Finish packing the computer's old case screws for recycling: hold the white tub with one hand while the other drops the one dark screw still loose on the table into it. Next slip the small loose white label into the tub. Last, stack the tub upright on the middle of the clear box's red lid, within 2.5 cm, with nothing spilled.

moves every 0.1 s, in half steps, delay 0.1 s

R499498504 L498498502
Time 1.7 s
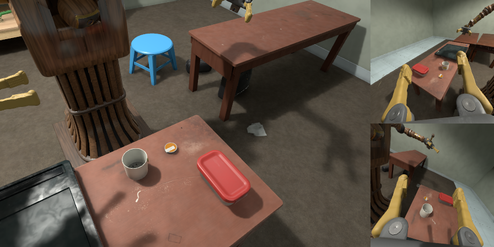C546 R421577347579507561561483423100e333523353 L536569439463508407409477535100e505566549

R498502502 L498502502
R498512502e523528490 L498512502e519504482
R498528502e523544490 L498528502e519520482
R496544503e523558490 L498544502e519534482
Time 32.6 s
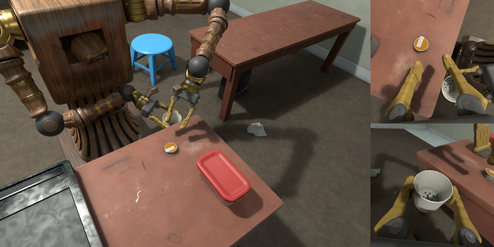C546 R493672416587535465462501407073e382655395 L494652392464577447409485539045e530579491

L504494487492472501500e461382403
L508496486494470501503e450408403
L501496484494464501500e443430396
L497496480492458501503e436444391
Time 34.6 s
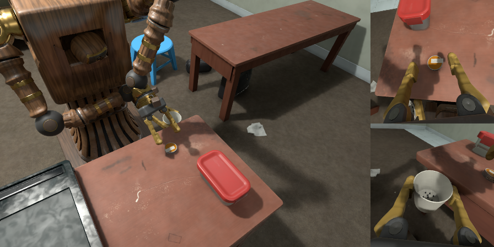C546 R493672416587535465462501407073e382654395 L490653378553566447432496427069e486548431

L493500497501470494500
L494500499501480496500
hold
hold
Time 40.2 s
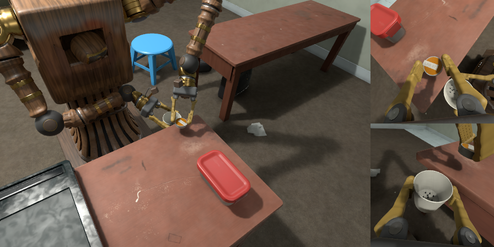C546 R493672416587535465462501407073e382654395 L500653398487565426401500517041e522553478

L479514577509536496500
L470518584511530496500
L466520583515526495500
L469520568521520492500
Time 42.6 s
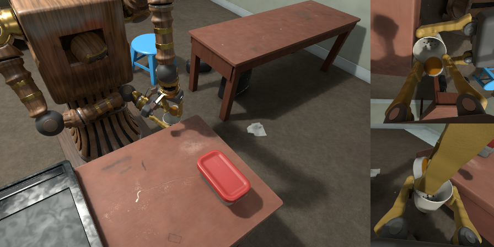C546 R493672416587535465462501407073e382654395 L492662420510598518411500546041e475535434

L513476492470498513500
L513474483464496516500
L513474471462490515500
L515478461464482513500
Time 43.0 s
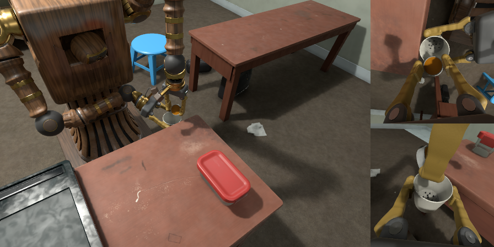C546 R493672416587535465462501407073e382654395 L495658417501600500410500544041e484531443

L514482451465474510500
L515484445467472508500
L512484443469470508500
L512484443469470508500
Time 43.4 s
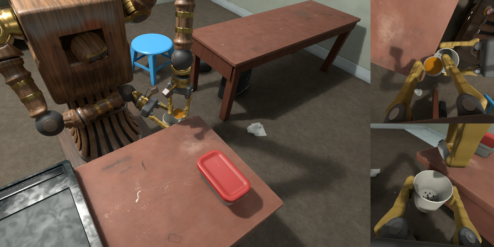C546 R493672416587535465462501407073e382654395 L497655408496598478404503529041e493531452

L509488446468468506500
L507490450470466503500
L502494455474464501500e501522473
L499496458475462498500e496522466
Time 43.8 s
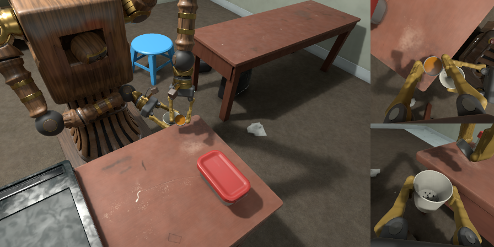C546 R493672416587535465462501407073e382654395 L499653398499592460400503508041e496532453

L497498460477462496500e491524459
L496500464479462496500e488526453
L494502467481462495500e481528451
L492504469483460495500e481530449
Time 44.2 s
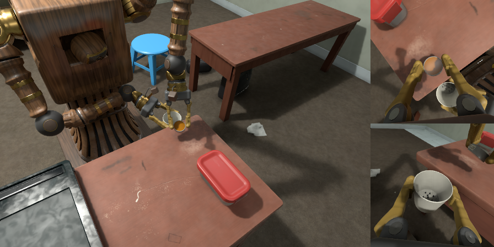C546 R493672416587535465462501407073e382654395 L499653391512585449401504484041e493534448

L489504472484458493500e479534449
L489504473484458493500e481536449
L488506478486458492500e481540449
L488508478486460492500
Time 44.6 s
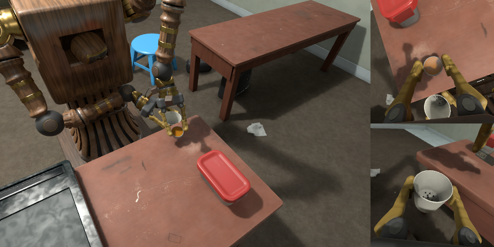C546 R493672416587535465462501407073e382655395 L497654385529579446409505459041e489537441

L488508476486460492500e474544448
L490508475486460490500e479548451
L490506477486458492500
L488506478486458492500
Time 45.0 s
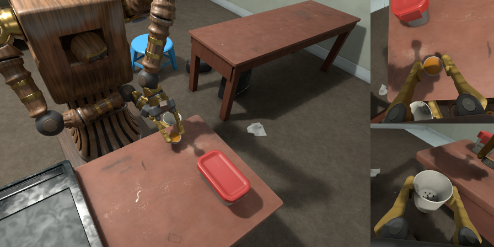C546 R493672416587535465462501407073e382654395 L496656380546573450423505436041e485543433

L486508478484460493500e474554454
L486510478486462492500e489562459
L491514483489468494500e496562466
L492518487491474495500e495558470
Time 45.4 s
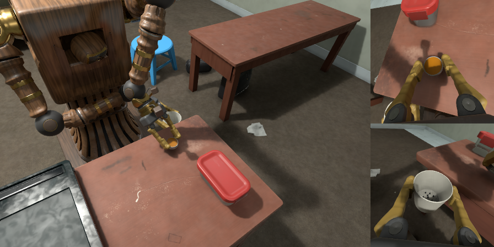C546 R493672416587535465462501407073e382654395 L493657376561567457441502419041e480550426

L495522495e502552479
L496522499498494498528e512546486
L498514502e517536493
L500506502e511524496
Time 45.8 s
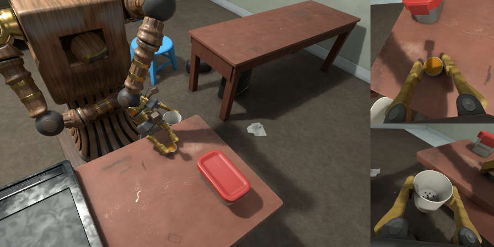C546 R493672416587535465462501407073e382655395 L493662375566564461449500414049e479557422

hold
hold
hold
hold
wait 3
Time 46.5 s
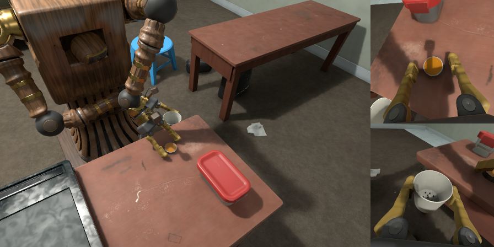C546 R493672416587535465462501407073e382655395 L493662375566564461449500414070e480559422

L494468503500500500505
L493438507500500500512
L503406516500504500500
L520396523500508500506
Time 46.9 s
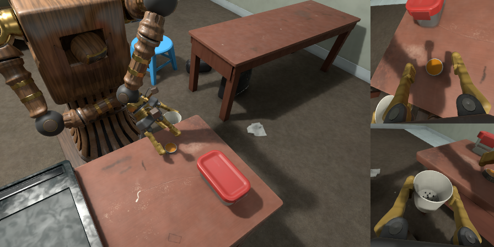C546 R493672416587535465462501407073e382655395 L492655375566564461449500414082e480555424

L549404534500516500500
R498498502 L573420544500522500506e562436588
R495492505 L588434551500526500500e573448601
R492484512 L595440554500528498504e576458610
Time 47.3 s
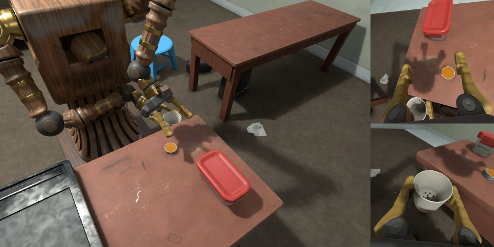C546 R493671416587535465462501407073e382655395 L502639381561564454440500420094e487539438

R489470516 L595446556500528498500e578472620
R487458521 L598450558500530500500e573484627
R489446516 L598458562500530500500e568494634
R494434509 L599464566500532500500e559506636
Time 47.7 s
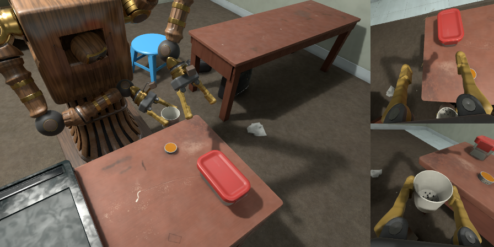C546 R491666419587535465462501407073e382654395 L519629391551564443426500433098e501531462

R497422505498500498500 L599470568500532500500
R498416502 L599474568500532500500
R501418496 L595476568500530498500
R506430489 L589480566500528498500
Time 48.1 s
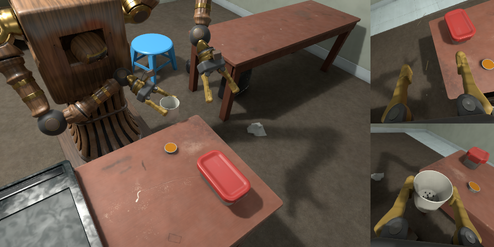C546 R490652419587535465462501407073e385652394 L538624402538564433414499450098e510532490

R514442477498502498500 L571484555500522500500
R520452466 L552488540502516500500
R529460448 L529492523502510500500
R535466435
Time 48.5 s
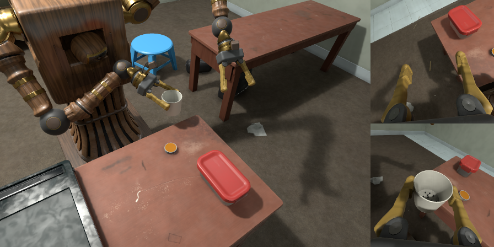C546 R493642415587534464462500408073e390648391 L550622411529564429407500462098e512538507

R543464419500502500500e511468461
R547462410e514464463
R550460406
R552460405500502498500
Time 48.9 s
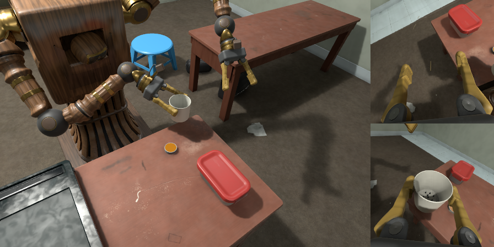C546 R501636400586534463461500408073e393642385 L551622412528564429407500463098e512538508

R554464403
R554470403500502500500
R553476399500502500500
R554482401
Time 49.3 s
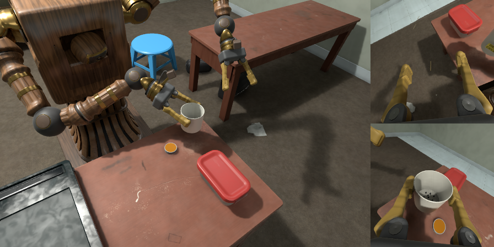C546 R511630382586534462460500408073e396634378 L551622412528564429407500463098e512538508

R555488399e526454487
R556492401e532454494
R556496401e536450500
R552500403
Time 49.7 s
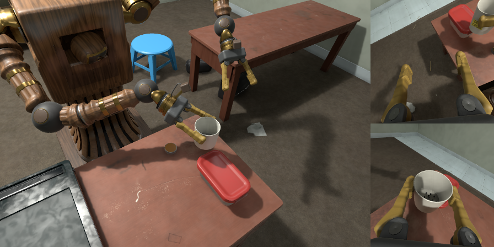C546 R522628363586534462459501409073e400625375 L551622412528564429407500463098e513538508

R547502412
R539502424
R530506442
R519512456
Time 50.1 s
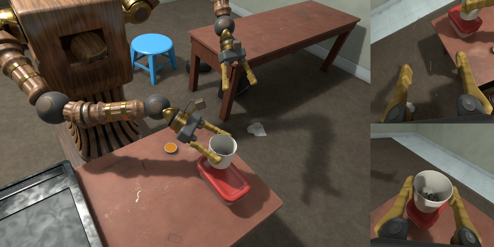C546 R531629347586534462459501409073e407616375 L551622412528564429407500463098e512538508

R508522476
R500526490
R496528501
R495524505
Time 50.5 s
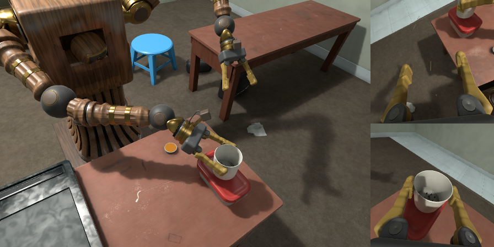C546 R533632341586534462459501409073e411612378 L551622412528564429407500463098e512538508

hold
hold
R493500507
hold
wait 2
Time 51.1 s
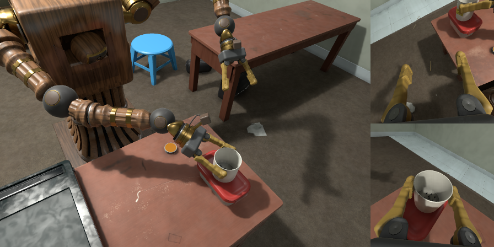C546 R534635342586534462459501409073e411613379 L551622411528564429407500463098e512538508

hold
hold
L499496504
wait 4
R493502505
R493504505
R491506508
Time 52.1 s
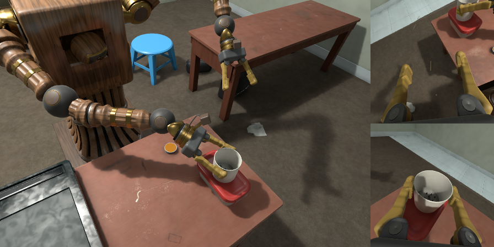C546 R534635341586534462459501409073e411613379 L551622412528564429407500463098e512538508

R491506508
R491508508
R493508505
R493508507
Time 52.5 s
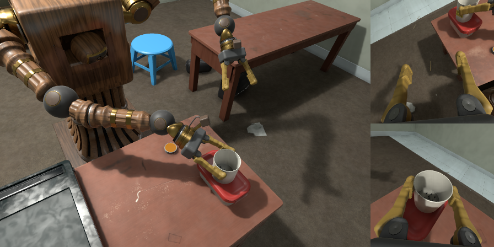C546 R534637341586534462459501409073e411613379 L551622412528564429407500463098e512538508

R493498507 L498498502
hold
hold
hold
hold
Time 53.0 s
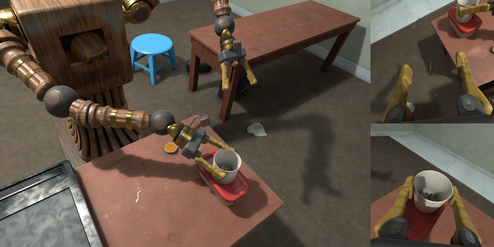C546 R534637342586534462459501409073e411613379 L551622411528564429407500463098e512538508

hold
R493498505500500500527
hold
hold
hold
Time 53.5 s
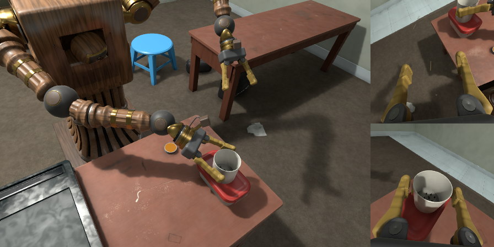C546 R534637341586534462459501409100e411613380 L551622411528564429407500463098e512538508

hold
R491500508500498502500
hold
hold
R493498507500500500500
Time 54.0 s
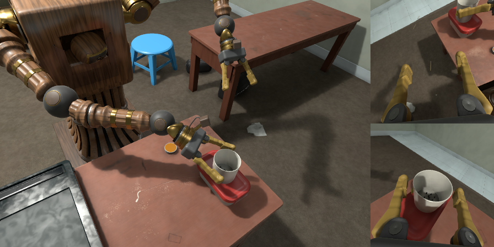C546 R534637341586534462460501409100e411613379 L551622411528564429407500463098e512538508

R486488511
R470474515
R451458521
R436444528500500500500
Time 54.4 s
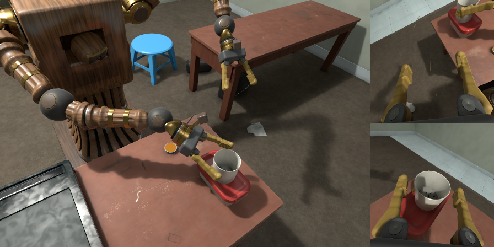C546 R531634343586534462459500409100e409614377 L551622411528564429407500463098e512538508

R431438533
R431436533
R440446529
R453458523
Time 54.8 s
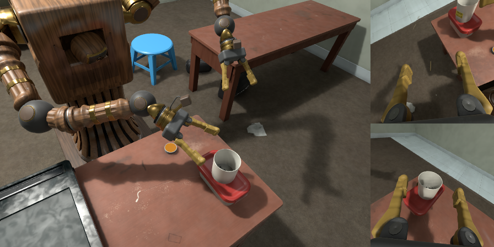C546 R519623348586534462459500409100e398617368 L551622411528564429407500463098e512538508

R470474515
hold
hold
hold
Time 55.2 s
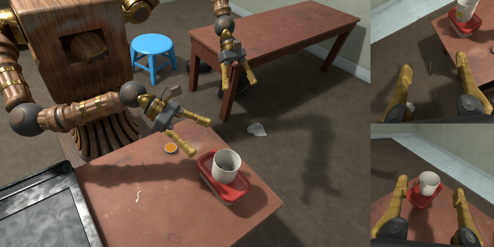C546 R514619350586534462459501409100e393617364 L551622411528564429407500463098e512538508

hold
hold
hold
hold
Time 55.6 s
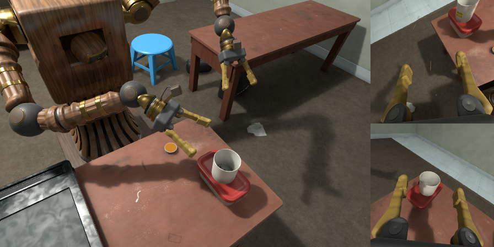C546 R514619350586534462459501409100e393617364 L551622411528564429407500463098e512538508

hold
hold
hold
hold
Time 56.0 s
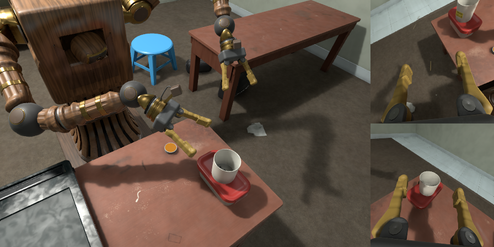C546 R514619350586534462459501409100e393617364 L551622411528564429407500463098e512538508

done
